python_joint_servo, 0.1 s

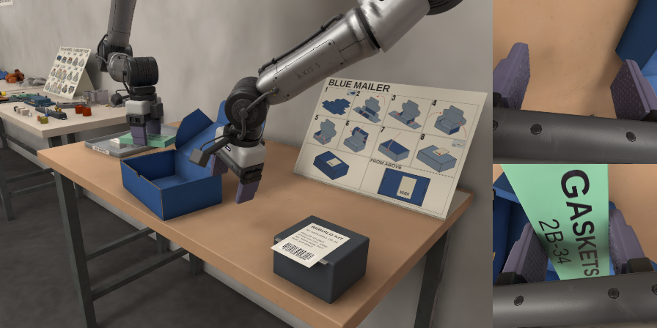R joints 0 32 -72 124 10 -93 -42, 140 -95 125, 0 0 -100, -89 -45 0, 58. L joints 7 69 -70 120 45 -42 -133, 186 293 120, -4 -32 -95, -12 -94 32, 80. Torso joints 585. Base. Camera 658 810 409, -66 -67 -34, -71 70 0
right.servo_j([0.002, 0.563, -1.252, 2.166, 0.172, -1.627, -0.727])
right.gripper.move(0.058)
left.servo_j([0.115, 1.206, -1.225, 2.092, 0.792, -0.736, -2.318])
left.gripper.move(0.080)
torso.move(0.585)
base.move(0.000, 0.000, 0.000)

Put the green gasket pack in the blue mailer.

right.servo_j([-0.020, 0.426, -1.218, 2.099, 0.123, -1.688, -0.598])
right.gripper.move(0.057)
left.servo_j([0.116, 1.206, -1.226, 2.092, 0.793, -0.735, -2.319])
